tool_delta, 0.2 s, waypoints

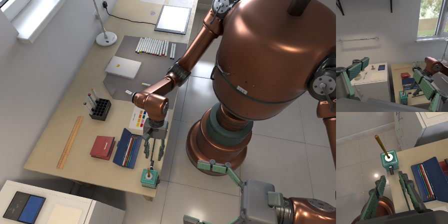R -64 879 282, -10 89 -45, -98 -1 20, 45. L 59 512 80, -95 18 27, 32 32 89, 138. Camera 1027, 0 87 50, 100 0 0

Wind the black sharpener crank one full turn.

R482500452500500500500 L500500500
